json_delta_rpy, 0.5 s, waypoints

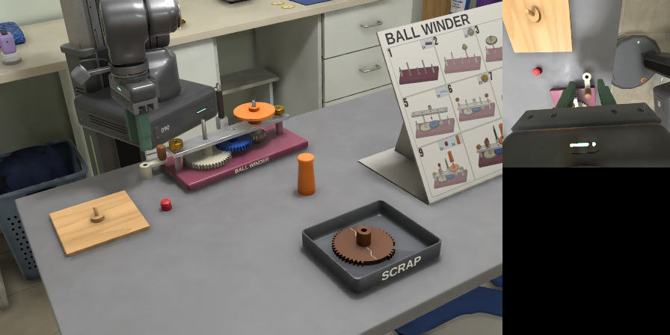R 376 -303 84, 0 -3 -100, -95 30 -1, 42. Camera 1176 -895 543, -58 65 -48, 77 63 -7

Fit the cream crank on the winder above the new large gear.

{"arm": {"position": {"x": 0.4, "y": 1.0, "z": -61.5}, "rotation": {"roll": 0.2, "pitch": 0.2, "yaw": -0.5}}}
